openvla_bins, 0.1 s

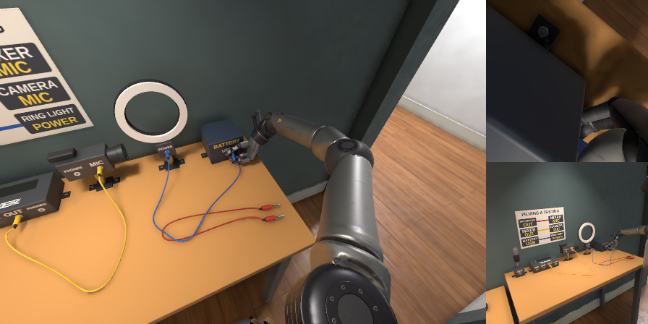R -45 -23 736, -96 29 2, 22 71 67, 17, tips 12 24 104, 20 54 105, 5 53 104, -9 34 55. Base. Head -40 46. Camera 550, 0 -70 -72

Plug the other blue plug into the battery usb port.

134 129 125 128 128 128 60 128 128 128 128 128 128 128 128 128 128 128 128 128 128 128 128 128
